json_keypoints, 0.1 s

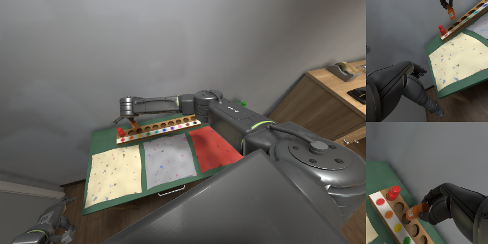R 599 9 942, -1 0 -100, 100 8 -1, 15, tips 13 24 104, 20 52 105, 5 51 105, -9 36 47, -18 35 42. L 300 303 937, 0 0 -100, -100 0 0, 81, tips 13 10 103, 18 -89 104, 3 -90 105, -11 -90 102, -24 -88 86. Base. Head -28 55. Camera 117 -32 1500, 51 -27 -82, -47 -88 0
{"right": {"points": [600.3, 9.3, 1061.8, 581.9, 7.5, 941.9, 616.7, 10.2, 941.6], "thumb": [12.8, 24.0, 104.3], "index": [20.4, 52.4, 105.2], "middle": [4.8, 50.6, 104.8], "ring": [-8.9, 36.0, 46.8], "little": [-18.3, 34.7, 42.5]}, "left": {"points": [299.8, 302.7, 1057.3, 249.4, 302.5, 937.4, 350.0, 302.5, 937.3], "thumb": [12.7, 10.4, 103.3], "index": [17.7, -89.1, 104.2], "middle": [3.3, -89.6, 105.2], "ring": [-10.5, -90.1, 102.1], "little": [-23.7, -87.9, 85.7]}, "base": [0.0, 0.0, 0.000], "head": [-0.490, 0.958]}

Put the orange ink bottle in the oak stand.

{"right": {"points": [611.5, 45.2, 1041.2, 600.7, 44.4, 921.3, 621.1, 46.6, 921.2], "thumb": [14.7, 38.9, 99.6], "index": [18.7, 43.2, 102.2], "middle": [4.6, 45.3, 102.9], "ring": [-8.7, 35.8, 46.9], "little": [-17.7, 34.3, 42.8]}, "left": {"points": [299.8, 303.0, 1057.2, 249.4, 302.8, 937.2, 350.0, 302.7, 937.1]}, "base": [-0.2, 0.2, 0.000], "head": [-0.491, 0.958]}
